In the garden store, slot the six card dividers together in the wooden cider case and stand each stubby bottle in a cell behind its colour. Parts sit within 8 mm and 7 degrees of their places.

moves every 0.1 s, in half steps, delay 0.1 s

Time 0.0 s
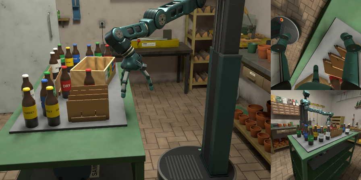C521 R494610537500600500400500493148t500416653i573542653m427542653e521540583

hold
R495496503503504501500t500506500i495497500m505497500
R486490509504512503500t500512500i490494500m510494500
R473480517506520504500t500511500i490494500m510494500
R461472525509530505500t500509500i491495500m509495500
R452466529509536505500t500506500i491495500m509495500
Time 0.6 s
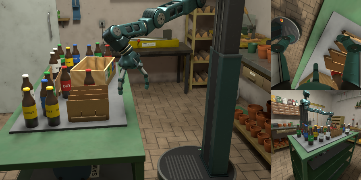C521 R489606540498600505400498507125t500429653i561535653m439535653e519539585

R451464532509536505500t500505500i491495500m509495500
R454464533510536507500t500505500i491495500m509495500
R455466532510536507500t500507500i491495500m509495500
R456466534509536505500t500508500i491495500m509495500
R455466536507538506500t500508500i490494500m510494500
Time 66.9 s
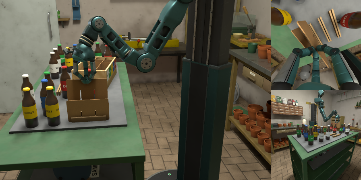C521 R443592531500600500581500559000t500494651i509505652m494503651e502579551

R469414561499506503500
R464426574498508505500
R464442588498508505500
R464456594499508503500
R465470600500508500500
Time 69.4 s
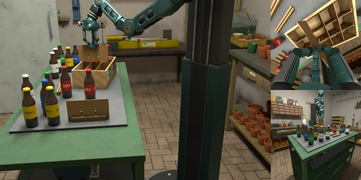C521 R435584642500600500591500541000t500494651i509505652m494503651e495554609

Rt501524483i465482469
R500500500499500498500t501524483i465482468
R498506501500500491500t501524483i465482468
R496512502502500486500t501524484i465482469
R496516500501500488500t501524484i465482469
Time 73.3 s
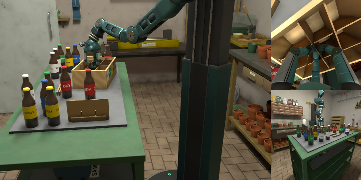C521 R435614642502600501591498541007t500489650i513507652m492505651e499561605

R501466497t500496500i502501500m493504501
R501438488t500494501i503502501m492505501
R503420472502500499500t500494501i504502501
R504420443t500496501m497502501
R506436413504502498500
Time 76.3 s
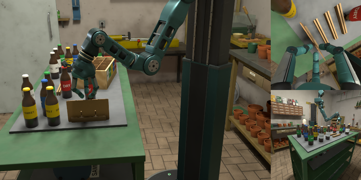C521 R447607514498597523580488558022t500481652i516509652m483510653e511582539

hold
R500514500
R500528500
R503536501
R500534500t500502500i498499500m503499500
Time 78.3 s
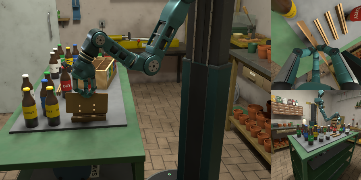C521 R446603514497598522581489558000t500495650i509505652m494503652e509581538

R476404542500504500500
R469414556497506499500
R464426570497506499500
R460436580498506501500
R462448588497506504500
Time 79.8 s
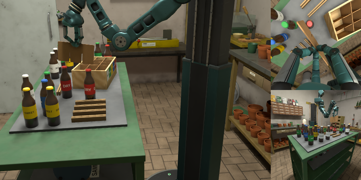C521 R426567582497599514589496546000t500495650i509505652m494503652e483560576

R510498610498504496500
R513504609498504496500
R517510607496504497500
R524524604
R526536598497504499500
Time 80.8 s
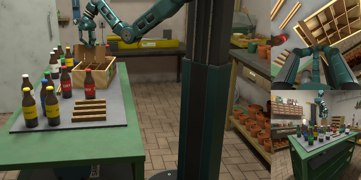C521 R433582627501600509591496541000t500495650i509505652m494503652e494562598

hold
hold
R504506498
R508514498501502497500
R508516498
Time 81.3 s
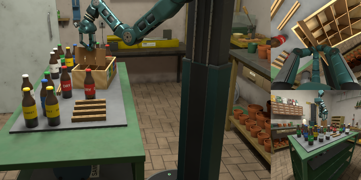C521 R434585627501600509591495541000t500495650i509505652m494503652e495563597

R504514498499500498500
R504512498
R504512500499500498500
R498512501499500494500
R494514501500500491500
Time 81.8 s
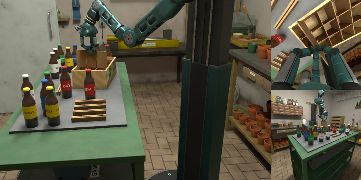C521 R435589627503600509591494540000t500495650i509505652m494503652e495564597

R493518499501500493500
R493524499500500496500
R497532499
R500540500499500498500m533481468
R500540500
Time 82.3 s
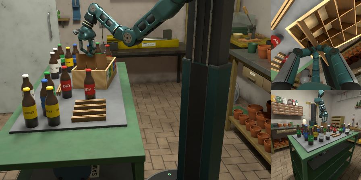C521 R434594627508599509591489540000t500495650i509505652m494503652e495564596

R500536500
R500532500
R500530500
R500538500
R502546499
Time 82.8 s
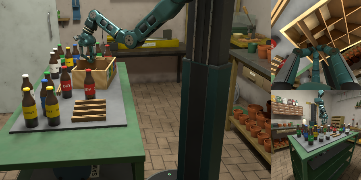C521 R433602627508599509591489541000t500495650i509505652m494503652e496566595

R501548497
R501546497
R502536499
R502524499
R500514500
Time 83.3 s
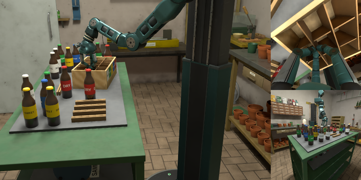C521 R434613627508599509591489540000t500495650i509505652m494503652e498569594

hold
hold
R500504500t500524483i465480469m533481469
Rt500517489i472484479m525486479
Rt500502497i489494493m508495493
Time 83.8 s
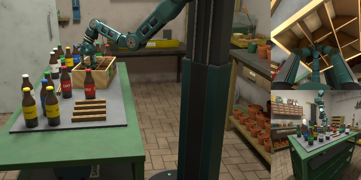C521 R433613627508599509591489541000t500495650i509505652m494503652e498568594

Rt500492502i502501500m495503500
Rt500491502i504502500m493504500
Rt500491503m494504501
Ri503502500m495503501
Rt500495501i501501500
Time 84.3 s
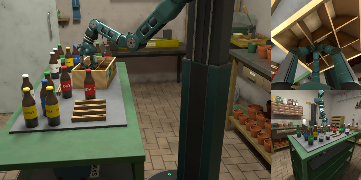C521 R434613627508599509591489541009t500488652i512507652m490506651e498569594

R499498498t500495501m496503502
R499486498i499500500m495503502
R498470496t500492501i502501500m492505502
R492444488499500503500t500490500i507504500m491505500
R486426475496500506500t500490500i510506500m491505500
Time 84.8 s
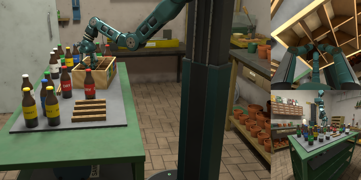C521 R433607626508599508591490541023t500478653i515509652m482510653e497568594

R471426452493498512500t500494500
R457440427490498516500m497502500
R448460412487498519500
R445474406488498521500
R445482406488498521500
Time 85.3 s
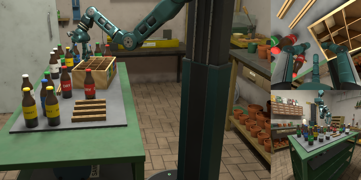C521 R422593607493600499590507542038t500472653i523513652m477514653e494567588

R445482406486498522500
R448486412486498522500
R451488419487498519500
R463492440492500515500
R477496460493500510500
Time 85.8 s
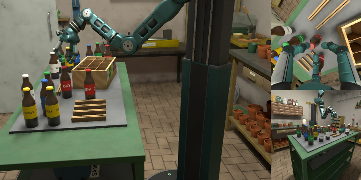C521 R408589585476596489587527542038t500472653i523513652m477514653e493570580

R490498483
hold
R501500502
hold
R500504500
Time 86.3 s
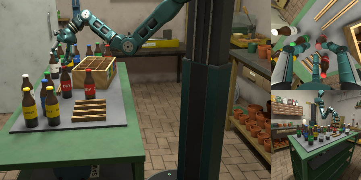C521 R407589583474596487586529541038t500472653i523513652m477514653e492570579

R502516499
R503530501501500502500
R501538502
R500536500t500503500i498499500m503498500
R500524500t500509500i493496500m508496500
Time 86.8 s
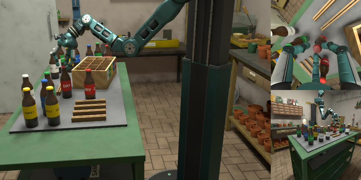C521 R407596583473596487586530541037t500473653i523513652m477513653e495572578

Rt500504499i497498499m504498499
R500500500t500512495i484491493m516491493
Rt500504500i497498500m501500500
Rt500498501i501500501m501500500
Rt500508496i487492493m514492492
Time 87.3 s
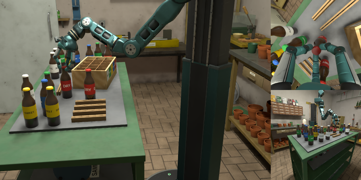C521 R407598583473596487586530541025t500480652i518511653m482511653e496573578

R500498500t500520488i473485481m528484481
R500484500t500526484i467481474m534481474
R501462502
R503428507t500524486i468482476m532482476
R509402515500502500500
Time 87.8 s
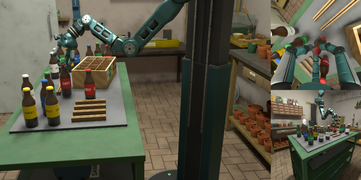C521 R407591583473596487586529541020t500483650i517510651m484509651e494571579

R517392532500506500500
R525398548500512500500
R536416567499516498500
R543432582499518498500
R550454593500520500500
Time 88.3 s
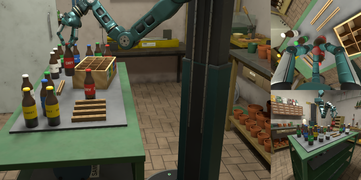C521 R414568598472596490590529531020t500483650i517510651m484509651e490563588

R553472599500522500500
R554488601500524500500
R552496602502524499500
R552500602502524499500
R552502602500524500500
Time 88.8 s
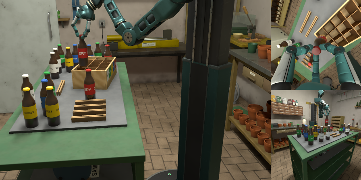C521 R427565625471596496595529512020t500483650i517510651m484509651e497563601

R555502603500524500500
R555502603500524500500
R555502603502524499500
R553502599502524499500
R553502599500522500500
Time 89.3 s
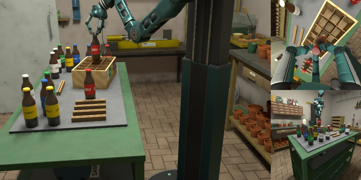C521 R441567652471596503595529490020t500483650i517510651m484509651e506561612

R551502600500522500500
R550502598502520499500
R546502589503518501500
R536500567503514501500
R523498540500510500500
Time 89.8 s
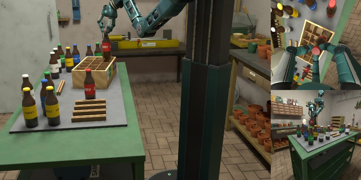C521 R453568677472596507592529475020t500483650i517510651m484509651e513556621

R510496517
R504496503
hold
hold
hold
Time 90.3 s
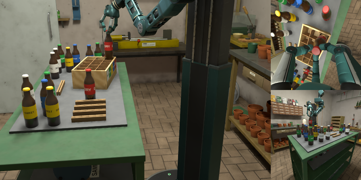C521 R454568679472596508592529473020t500483650i517510651m484509651e514555622

hold
hold
R503494496
hold
Rt500523487m532483475
hold
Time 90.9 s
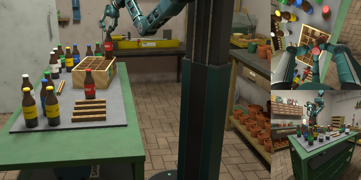C521 R454568679472596508592529473020t500483650i517510651m484509651e514555622

hold
R501506497502500499500
R501514497t500522488i470482478m531484477
R502520499t500520489i471483480m529485479
R502522499t500519490i473484481m528485481
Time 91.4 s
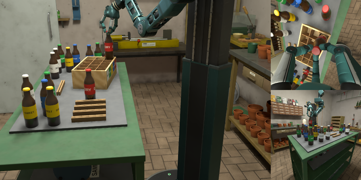C521 R454570679472596509592529473020t500483650i517510651m484509651e514557621

R502534499t500518491i474485482m527486482
R502550499t500517491i475485483m526487482
R502564499m526487483
R502570499t500517492i476486484m525487484
R501566497t500516492m525487484
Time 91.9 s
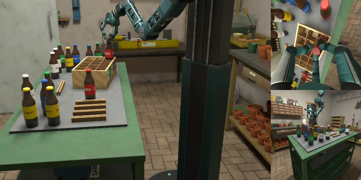C521 R454584679472596508592529473020t500482651i517510651m484509651e516563617

R501558497m525488484
R502540499i477486485m524488484
R502524499m524488484
R502508499t500515492m524488485
Rm524488485
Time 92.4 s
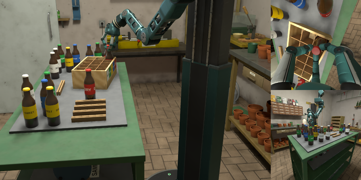C521 R454596679472596509592529473020t500482651i517510651m484509651e518566614

Rm524488485
Rm524489485
R502502499t500511495i483489490m518491490
R502500499t500504498i494496497m507497497
Rt500499500i501500500m499500500
Rt500499500
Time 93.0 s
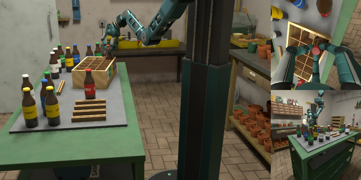C521 R455596679472596509592529473024t500481651i518511652m483510652e518567614

R497500499t500498500i501501500m499501500
Rt500498500i501501500m499501500
Rt500497500i502501500m498501500
Rt500498500i502501500m498501500
hold
R500500500
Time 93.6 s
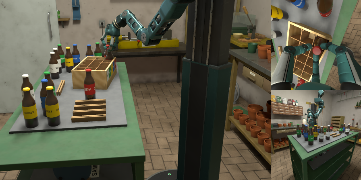C521 R454596679472596509592529473030t500477651i521512652m481511652e518566614

Ri500500499
hold
R500500500
hold
hold
hold
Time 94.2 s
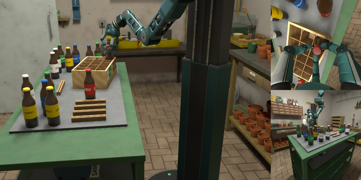C521 R454596679472596509592529473031t500477651i522513651m480511652e518566614

hold
R500486500i499499500
R499468498
R499444487500498500500i498499500
R497434470500496500500
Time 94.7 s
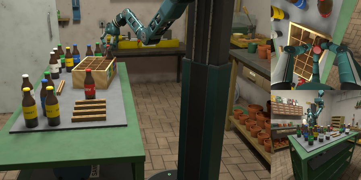C521 R454592679472596509592529473031t500477651i522513651m480512652e517565615

R493442442500490500500t500499500i499500500m498501500
R488462413500486500500t500498501i501501501
R484484395500482500500t500497501i502501501m498501500
R484498390499480498500t500497501m498501501
R485508388497478499500
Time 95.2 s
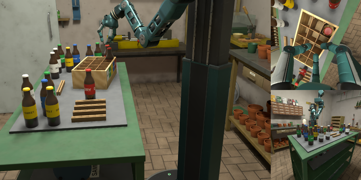C521 R452581659471596506594530484034t500475652i522513652m478513652e515571607

R485510388498478501500
R484512390498478501500
R484510390497476499500
R483510389497474499500
R483510389500474500500
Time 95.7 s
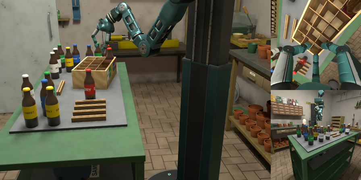C521 R448584629471596500596529503036t500474652i522513652m477513653e515579594

R484512390500474500500
R487512391498472501500
R484510390497472499500
R484510390497470499500
R484510390500470500500
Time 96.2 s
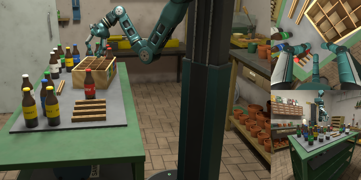C521 R444586600472596492592529527036t500474652i522513652m477513653e515584582

R484510390500470500500
R484510395498470501500
R486510405498474501500
R491506429498480501500
R493502457498488501500
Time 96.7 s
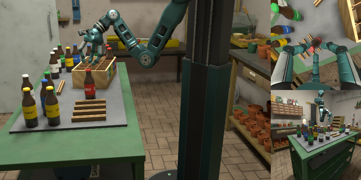C521 R440589572475596486582529549036t500474652i522513652m477513653e514585573

R498502481498494501500
hold
R500500500
hold
R500502500
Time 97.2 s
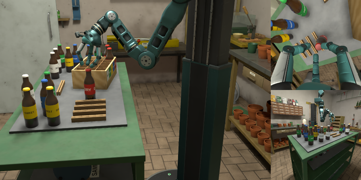C521 R440589568475595484580530553036t500474652i522513652m477513653e513585572

R501514502499500498500
R501530502
R501538502
R500534500t500502500i498499500m503498500
R502522499t500508500i493496500m508496500
